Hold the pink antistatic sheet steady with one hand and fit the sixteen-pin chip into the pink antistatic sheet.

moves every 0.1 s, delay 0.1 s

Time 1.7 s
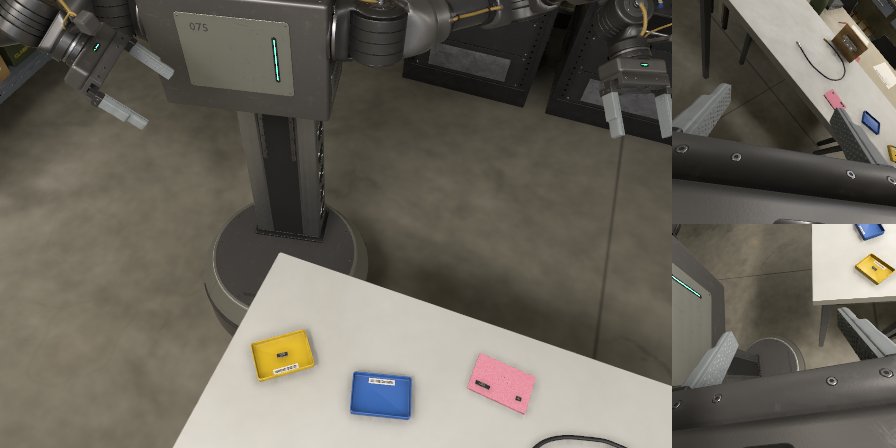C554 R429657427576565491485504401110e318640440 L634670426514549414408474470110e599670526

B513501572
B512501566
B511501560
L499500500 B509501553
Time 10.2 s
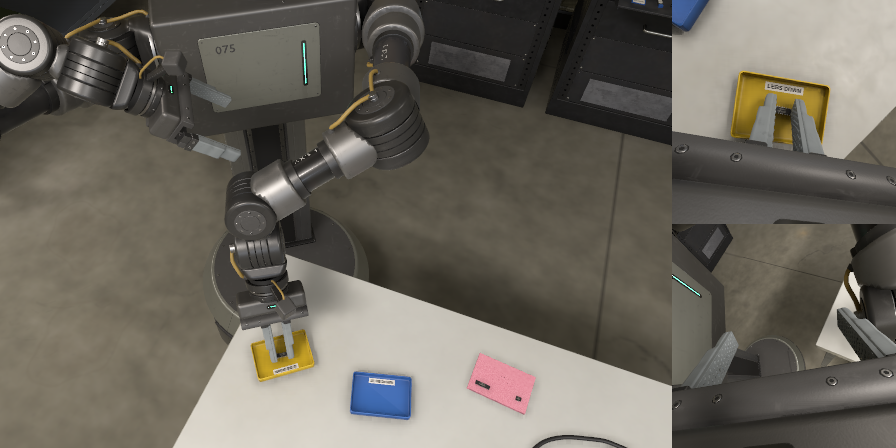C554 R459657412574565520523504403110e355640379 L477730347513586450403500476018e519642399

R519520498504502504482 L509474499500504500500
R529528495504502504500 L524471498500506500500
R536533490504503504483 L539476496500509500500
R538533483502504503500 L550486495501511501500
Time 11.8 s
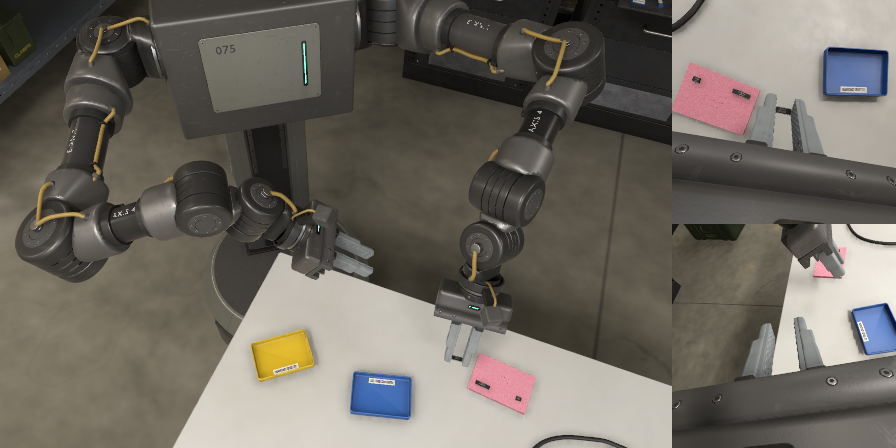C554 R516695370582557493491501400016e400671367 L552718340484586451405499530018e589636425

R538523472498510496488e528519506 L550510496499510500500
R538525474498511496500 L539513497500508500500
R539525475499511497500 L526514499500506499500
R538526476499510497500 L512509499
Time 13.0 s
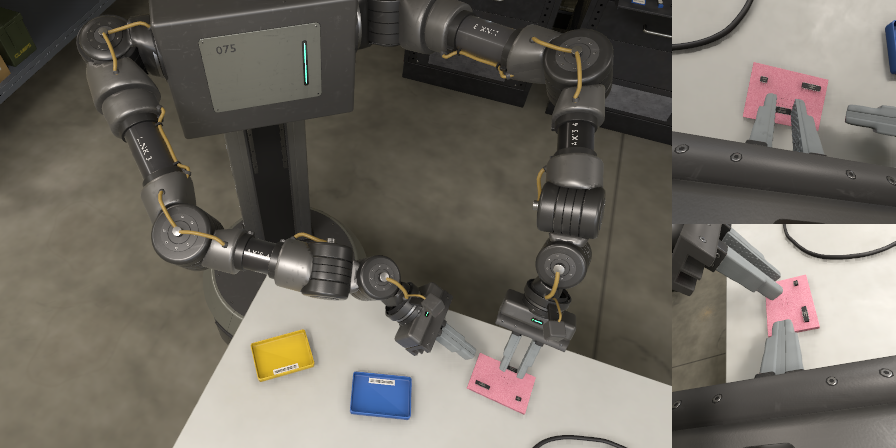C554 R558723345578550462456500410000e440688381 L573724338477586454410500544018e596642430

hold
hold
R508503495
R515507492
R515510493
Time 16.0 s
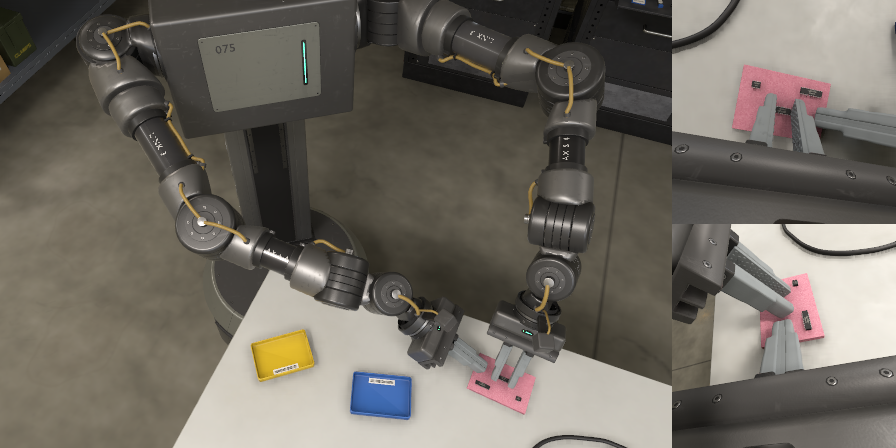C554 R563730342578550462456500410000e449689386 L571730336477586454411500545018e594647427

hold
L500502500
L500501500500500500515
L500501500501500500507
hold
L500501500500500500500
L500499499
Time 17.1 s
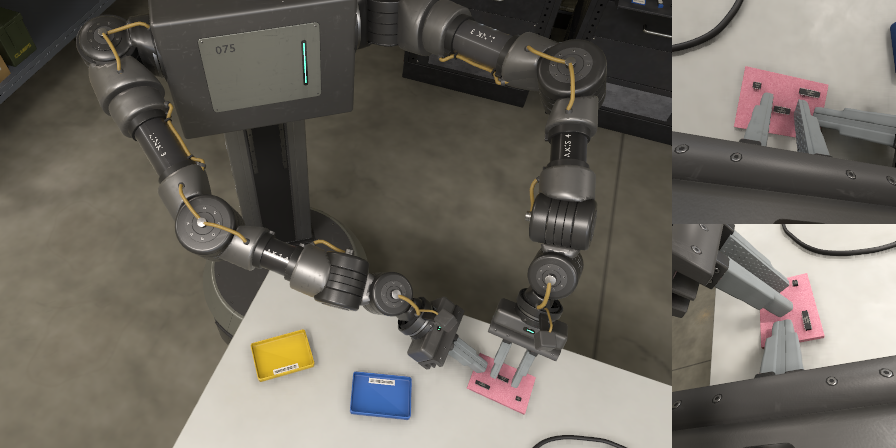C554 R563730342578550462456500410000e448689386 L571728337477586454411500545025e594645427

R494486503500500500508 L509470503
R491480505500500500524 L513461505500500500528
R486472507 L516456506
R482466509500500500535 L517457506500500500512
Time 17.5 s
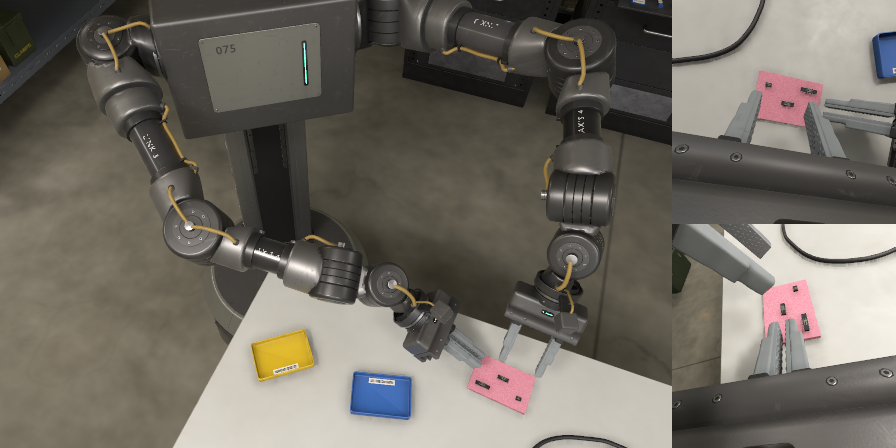C554 R560723343578550462456500410010e445687383 L576714338477586454411500545053e595638431

R479464509 L514465505e500478509
R480464509500500500518 L510475504
R484471508 L505487502
R488479506
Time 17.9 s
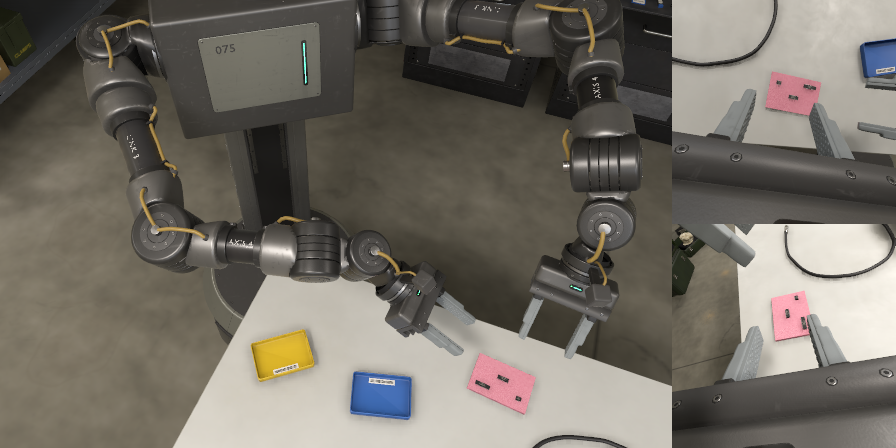C554 R552708347578550461456500410050e435683377 L581700340477585454411500545060e596630435

R495490503
hold
R500499500
hold
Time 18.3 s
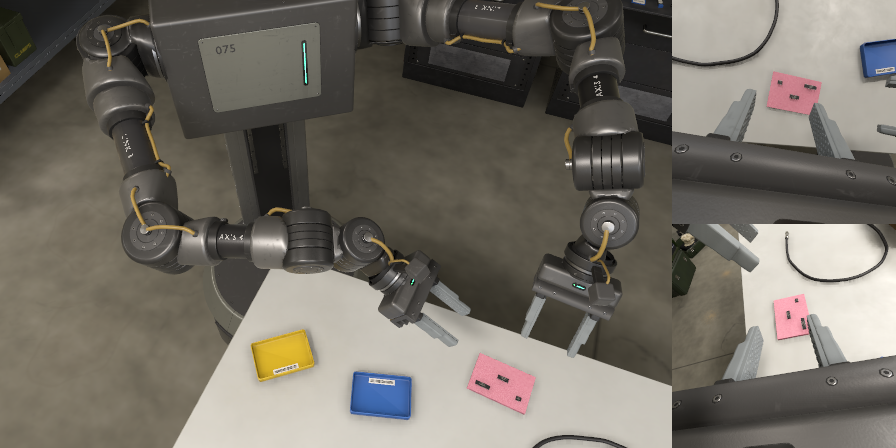C554 R550704348578550462456500410050e433680375 L581700340477586454411500545060e596629435

hold
hold
hold
hold
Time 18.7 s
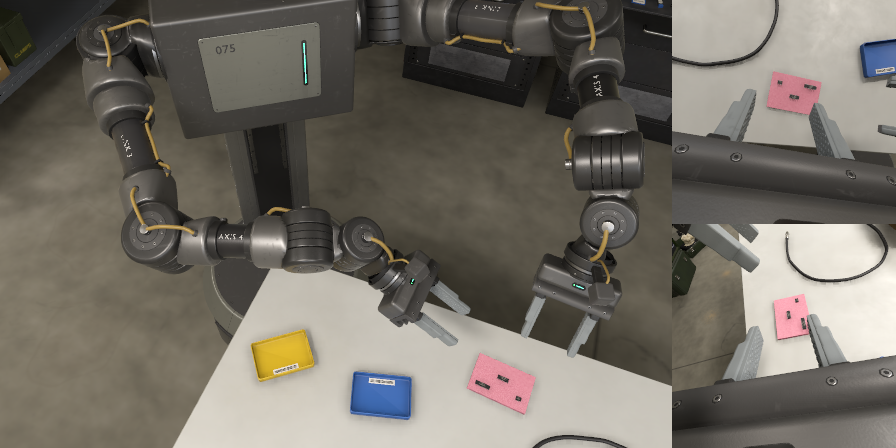C554 R550704349578550462456500410050e433680375 L581700340477586454411500545060e596629435

hold
hold
hold
hold
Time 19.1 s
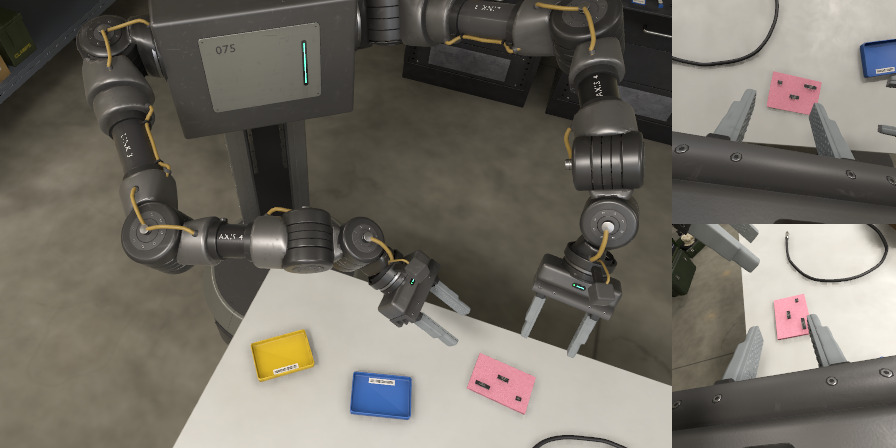C554 R550704348578550462456500410050e433680375 L581700340477586454411500545060e596629435

done
